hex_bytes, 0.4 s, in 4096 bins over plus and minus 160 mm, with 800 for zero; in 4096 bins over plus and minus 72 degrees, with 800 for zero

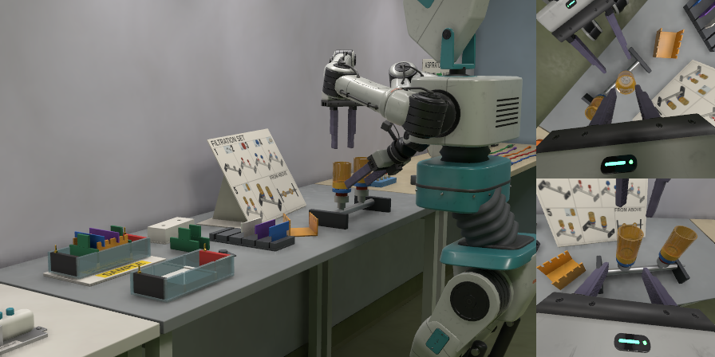R 277 365 2269, -55 58 61, 74 0 67, 78. L 231 256 2320, 0 100 0, -93 0 -36, 44. Base. Camera 1281, 0 15 99, 100 0 0

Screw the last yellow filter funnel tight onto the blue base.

8038017468008008006397FE7FE7F5800800800A7C800800800
